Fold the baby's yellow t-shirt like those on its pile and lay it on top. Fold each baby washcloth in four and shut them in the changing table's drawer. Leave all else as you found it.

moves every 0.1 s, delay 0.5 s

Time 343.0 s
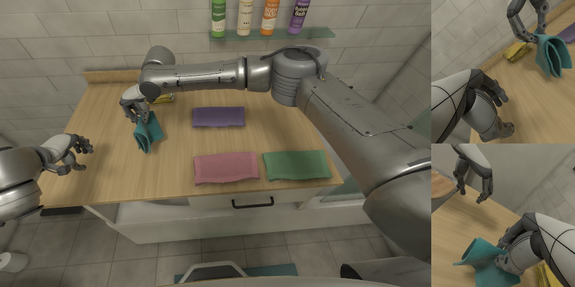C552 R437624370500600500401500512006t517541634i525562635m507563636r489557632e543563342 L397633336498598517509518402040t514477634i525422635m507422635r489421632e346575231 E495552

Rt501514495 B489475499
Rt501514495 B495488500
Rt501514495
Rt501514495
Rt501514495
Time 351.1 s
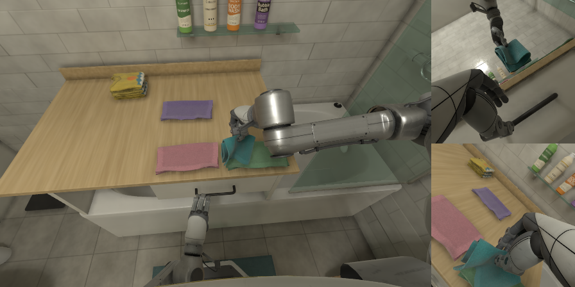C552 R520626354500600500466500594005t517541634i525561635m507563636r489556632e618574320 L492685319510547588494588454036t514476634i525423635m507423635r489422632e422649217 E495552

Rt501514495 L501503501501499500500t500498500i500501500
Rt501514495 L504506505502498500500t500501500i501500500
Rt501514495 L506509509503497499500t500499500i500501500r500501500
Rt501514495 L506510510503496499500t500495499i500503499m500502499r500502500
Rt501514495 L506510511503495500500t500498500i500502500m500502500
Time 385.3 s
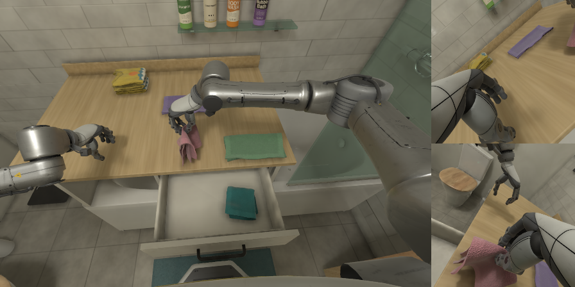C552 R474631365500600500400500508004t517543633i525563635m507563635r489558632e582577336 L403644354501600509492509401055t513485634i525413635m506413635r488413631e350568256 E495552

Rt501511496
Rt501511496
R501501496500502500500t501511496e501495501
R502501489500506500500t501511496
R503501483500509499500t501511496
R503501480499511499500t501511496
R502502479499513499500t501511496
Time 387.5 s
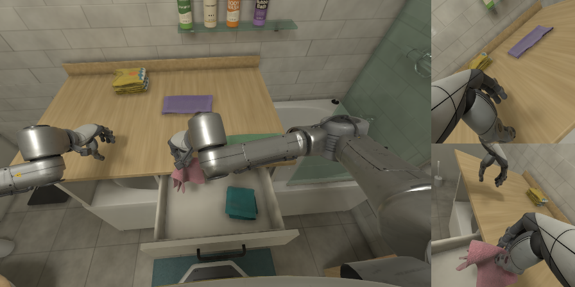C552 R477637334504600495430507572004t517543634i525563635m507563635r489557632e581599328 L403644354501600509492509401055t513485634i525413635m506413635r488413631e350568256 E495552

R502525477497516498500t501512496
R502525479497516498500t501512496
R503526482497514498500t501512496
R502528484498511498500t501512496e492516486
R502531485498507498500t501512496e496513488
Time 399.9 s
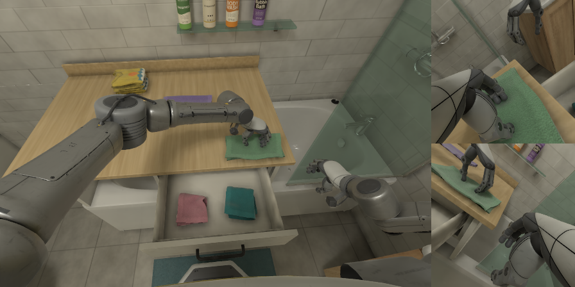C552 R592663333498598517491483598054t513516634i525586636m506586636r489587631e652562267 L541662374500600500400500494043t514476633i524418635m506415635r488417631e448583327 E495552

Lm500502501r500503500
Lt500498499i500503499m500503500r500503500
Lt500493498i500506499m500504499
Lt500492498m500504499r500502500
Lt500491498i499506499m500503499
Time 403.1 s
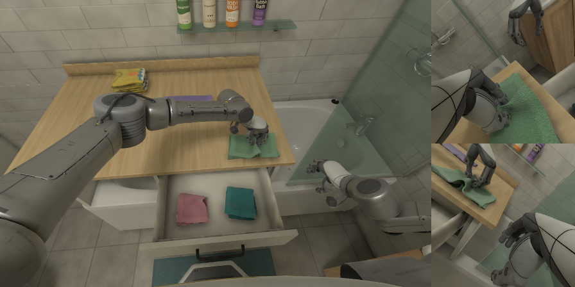C552 R591663333498598517491483598054t513516634i525586636m506586636r489587631e652562267 L541659374500600500400500494006t517458632i525436635m507435635r488439632e447581327 E495552

L493475495500493500500t500492497i499507498r500501500
L492477493500493500500t500492497m500504498
L490478492500494500500t500491497
L489480492500494500500t500491497e485480502
L489482493500494500500t500491497m500504499
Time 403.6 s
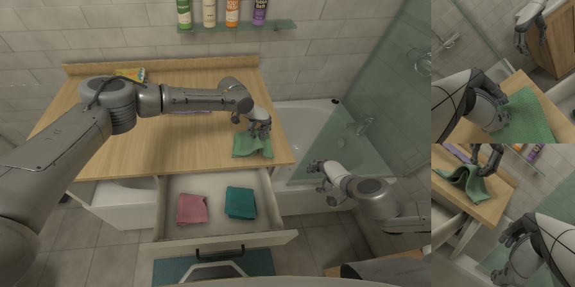C552 R592663333498598517491483598054t513516634i525586636m506586636r489587631e652561267 L540647374500600500400500493006t517457633i525436635m507435635r488440632e443573330 E495552

L491485493500495500500t500491497
L494492495t500491497
Lt500491497i499507498r500501500
Lt500490497
Lt500490497
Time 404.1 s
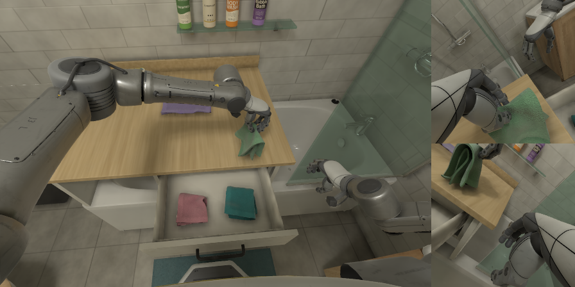C552 R592663333498598517491483598054t513516634i525586636m506586636r489587631e653562267 L536635371500600500402500481005t517458633i525437635m506436635r488440632e434563331 E495552

L499500498t501490497
Lt501490497i499507498m500505499r500501500
Lt501490496m500505498
Lt501489496
Lt501489496i499508497r500501500
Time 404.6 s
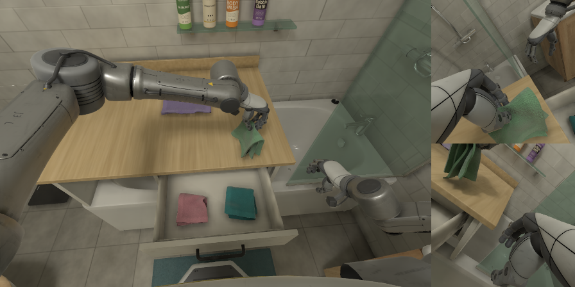C552 R592663333498598517491483598054t513516634i525586636m506586636r489587631e653562267 L534631370500600500403500477005t517458633i525438635m506436635r489441632e431560331 E495552

Lt501489496
Lt501489496
Lt501489496
Lt501489496
Lt501489496
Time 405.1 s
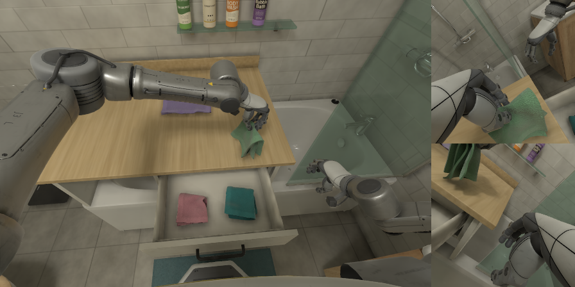C552 R592663333498598517491483598054t513516634i525586636m506586636r489587631e653562267 L534631370500600500403500477005t517458633i525438635m507437635r489442632e431560331 E495552

Lt501489496
Lt501489496
Lt501489496
Lt501489496
Lt501489496
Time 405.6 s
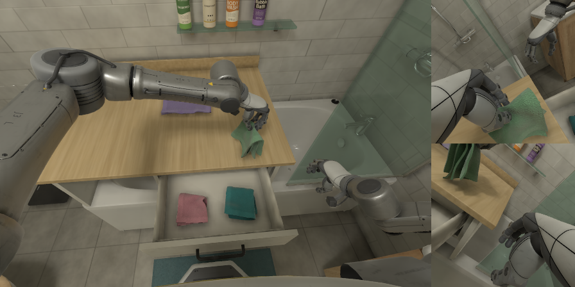C552 R592663333498598517491483598054t513516634i525586636m506586636r489587631e653562267 L534631370500600500403500477005t517458633i525438635m507437635r489443632e431560331 E495552

Lt501489496
Lt501489496
Lt501489496
Lt501489496
Lt501489496
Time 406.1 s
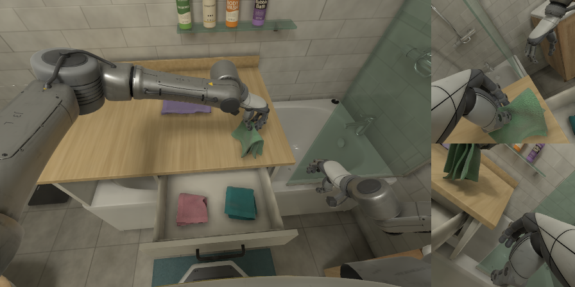C552 R592663333498598517491483598054t513516634i525586636m506586636r489587631e653562267 L534631370500600500403500477005t517458633i525438635m507437635r489443632e431560331 E495552

Lt501489496
Lt501489496
Lt501489496
Lt501489496
Lt501489496
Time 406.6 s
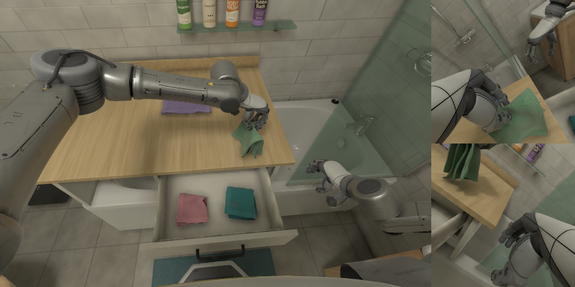C552 R592663333498598517491483598054t513516634i525586636m506586636r489587631e653562267 L534631370500600500403500477005t517458633i525438635m507437635r489443632e431560331 E495552

Lt501489496
Lt501489496
Lt501489496
Lt501489496
Lt501489496
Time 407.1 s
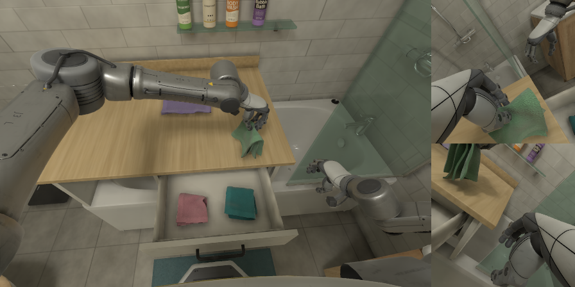C552 R592663333498598517491483598054t513516634i525586636m506586636r489587631e653562267 L534631370500600500403500477005t517458633i525438635m507437635r489443632e431560331 E495552

Lt501489496
Lt501489496
Lt501489496
Lt501489496
L497500498500499500500t501489496
L491500493500496500500t501489496
L483500487500492500500t501489496
R499500498 L477501483500489500500t501489496
L476501481499488500500t501489496
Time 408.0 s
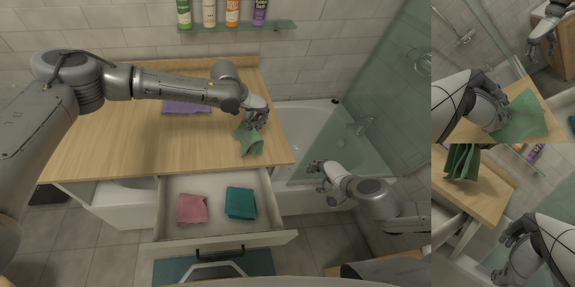C552 R592663333498598517491483598054t513516634i525586636m506586636r489587631e653562267 L534631370500600500403500477005t517458633i525438635m507437635r489443632e431560331 E495552

L476501480499488501500t501489496
L475501479499488501500t501489496
L474501478500487501500t501489496
L475501480500487501500t501489497e478506492
L484500487499491500500t501489497
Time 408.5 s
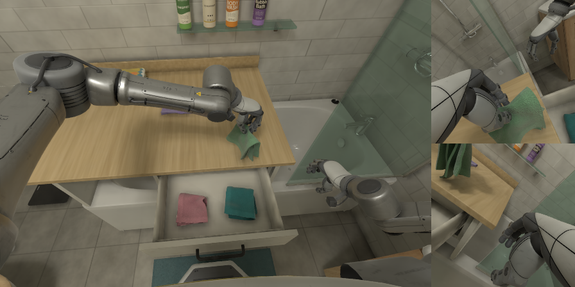C552 R592663333498598517491483598054t513516634i525586636m506586636r489587631e653562267 L528631365500600500406500465005t517458633i525438635m507437635r489443632e423561330 E495552

L494500494499497500500t501489496
Lt501489496
Lt501489496
Lt501489496
Lt501489496
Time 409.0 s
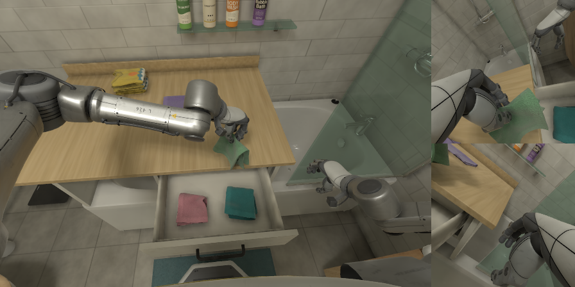C552 R592663333498598517491483598054t513516634i525586636m506586636r489587631e653561267 L516631355499600499416498446004t517458633i525438635m507437635r489443632e409567325 E495552

L498501499t501489496
L498501499t501489496
Lt501489496
Lt501489496
Lt501489496
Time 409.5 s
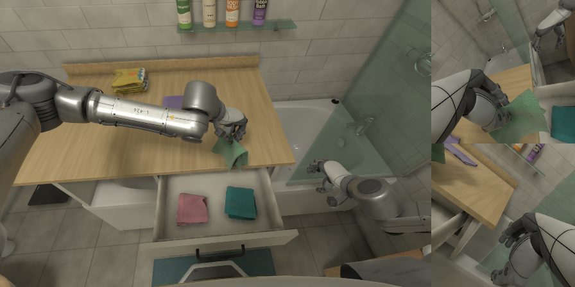C552 R592663333498598517491483598054t513516634i525586636m506586636r489587631e653561267 L515631354499600498417498445004t517458633i525438635m507437635r489443632e408567325 E495552

Lt501489496
Lt501489496
Lt501489496
Lt501489496
Lt501489496
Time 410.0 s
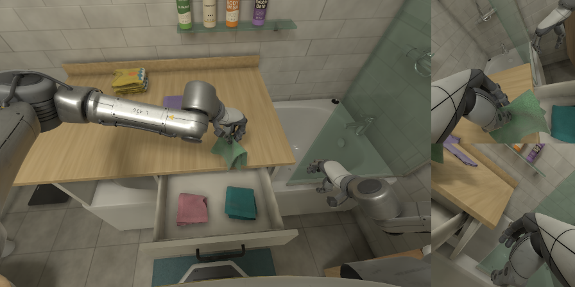C552 R592663333498598517491483598054t513516634i525586636m506586636r489587631e653561267 L515631355499600498417498445004t517458633i525438635m507437635r489443632e408567325 E495552

Lt501489496
Lt501489496
L498501498t501489496
L490501491500495500500t501489496
L480500482500489501500t501489496
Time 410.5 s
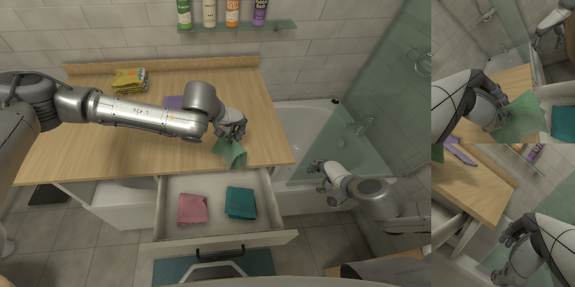C552 R592663333498598517491483598054t513516634i525586636m506586636r489587631e653561267 L515631355499600498417498445004t517458633i525438635m507437635r489443632e408567325 E495552

L474500476500485501500t501489496
L473500475499484501500t501489496
L481501482499488501500t501489496
L491501492t501489496
Lt501489496
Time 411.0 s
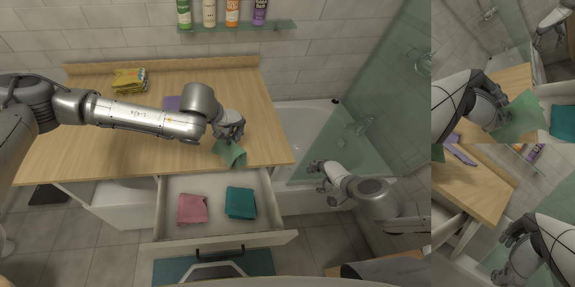C552 R592663333498598517491483598054t513516634i525586636m506586636r489587631e653561267 L513631352498600498419498441004t517458633i525438635m507437635r489443632e406568324 E495552

Lt501489496
Lt501489496
Lt501489496
Lt501489496
Lt501489496
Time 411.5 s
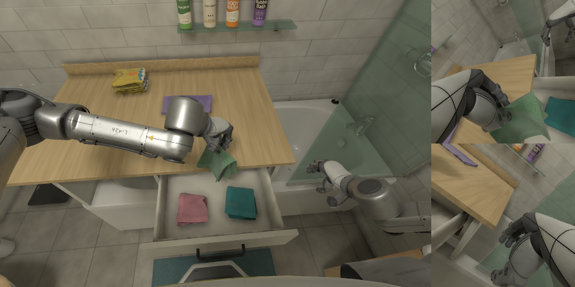C552 R592663333498598517491483598054t513516634i525586636m506586636r489587631e653561267 L504631345498600497431496427004t517458633i525438635m507437635r489443632e399573320 E495552

Lt501489496
Lt501489496
Lt501489496
Lt501489496
Lt501489496
